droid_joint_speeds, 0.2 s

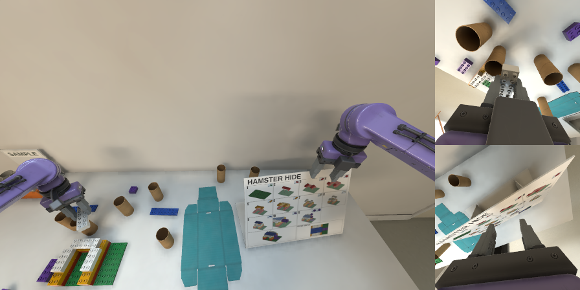R joints 127 80 69 116 -33 -126 -85, 421 -357 308, 0 0 -100, -26 -97 0, 51. L joints 110 90 60 98 -49 -109 73, 393 499 142, -17 -11 -98, 52 -85 0, 31. Torso joints 792. Base. Camera 133 -2 714, 74 -2 -68, -3 -100 0

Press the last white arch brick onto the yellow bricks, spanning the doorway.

[-0.02, 0.01, -0.01, 0.01, -0.04, 0.03, -0.02, 0.45, -0.42, 0.81, 0.50, 0.59, -0.14, 0.00, 0.89, 0.78, 0.011, 0.000, 0.000, 0.00]
